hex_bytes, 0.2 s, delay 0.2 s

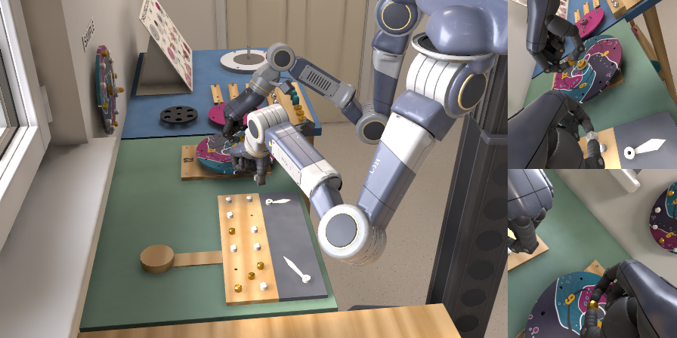R -38 685 1253, 0 100 -1, -93 -1 -37, 3, tips 17 34 106, 19 58 108, 7 45 62, -10 42 56, -22 41 51. L 0 706 1096, 0 100 -1, 35 -1 -94, 3, tips 18 -34 106, 18 -59 107, 6 -45 63, -10 -43 56, -22 -42 51. Base. Camera 760, 0 52 85, 100 1 0

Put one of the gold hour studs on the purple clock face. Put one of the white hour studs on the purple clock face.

5F07B182A800811929FF080080080080080080080080080080080080080080080093060B7F1800800800FFF800800800800800800800800800800800800800800800800800800
